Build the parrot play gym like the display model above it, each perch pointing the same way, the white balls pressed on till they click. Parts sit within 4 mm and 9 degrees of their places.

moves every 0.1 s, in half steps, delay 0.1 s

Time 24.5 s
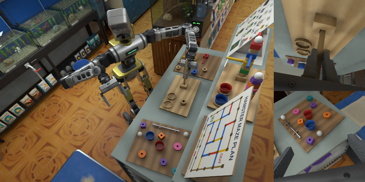C549 R446691402543564436417500444110e357682447 L559725464471579446588500453011e579687565

hold
hold
hold
L500512500
L500524500
L500530500
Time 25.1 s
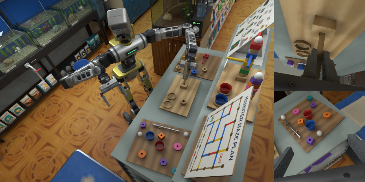C549 R446691402543564436417500444110e357682447 L559727464471579446588500453011e579688565

L500524500
L500516500
hold
hold
L500504500
L500502500502500499517
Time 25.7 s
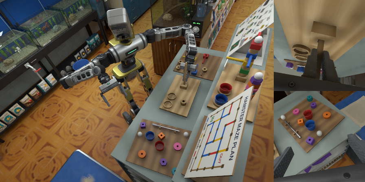C549 R446691402543564436417500444110e357682447 L559731464471579446588500453011e579689566

hold
L501498498500500500500
hold
L501496502
L507480514
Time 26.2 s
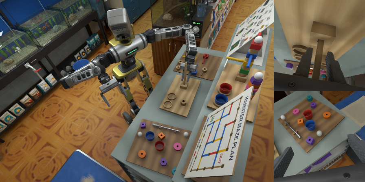C549 R446691402543564436417500444110e357682447 L559731464471579446588500452028e579689565

L515460529498502499500
L519452538493508494500
L519456540488516491504
L514470535483522487500
L508486527479524484505
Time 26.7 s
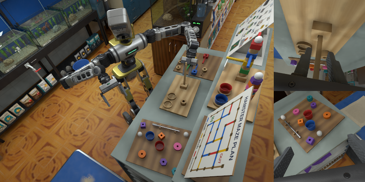C549 R446691402543564436417500444110e357682447 L562722471471578444585494448032e578687574

L505494522477526484500
L505496522477526484504
L507496522477526484500
L504494524478526482505
L504494524480526482500
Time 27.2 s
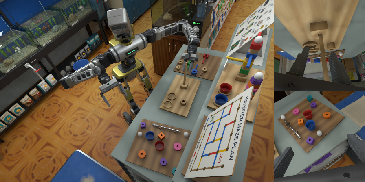C549 R446691402543564436417500444110e357682447 L564720478468570436568470433041e575687584

L505494522479526484505
L505494522477528484500
L504494524477528484503
L504494524478526482500
L502494523478526482500
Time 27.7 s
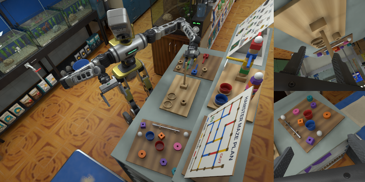C549 R446691402543564436417500444110e357682447 L565718484462562432544447427054e571687592

L502496523477526484500
L504496524477526484500
L504496524478526482500
L502498523480528482500
L502498523479528484500
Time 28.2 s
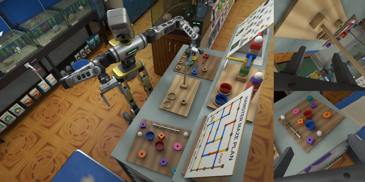C549 R446691402543564436417500444110e357682447 L566717491455555430516427433054e568685598

L502500523477526484500
L504500526477526484500
L504500524478526482500
L502502523478526482500
L502502523477526484500
